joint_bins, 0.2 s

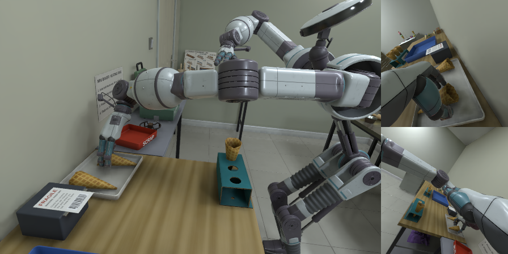R joints -13 131 54 130 141 -15 -31, 540 23 316, 10 39 -92, 22 89 40, 35, tips 72 128 92, 38 177 119, 6 190 126. L joints 124 25 -114 57 72 -92 133, 957 335 42, 14 2 -99, 12 -99 0, 64, tips 21 -16 153, 30 -100 155, 6 -100 154. Torso joints 400. Base. Camera 626 1049 494, 4 -92 -39, -99 -7 7

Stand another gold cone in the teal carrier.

128 128 128 128 128 128 128 76 128 128 128 128 128 128 128 128 128 127 128 128 127 128 129 128 138 128 128 128 128 128 128 128 128 128 128 128 128 128
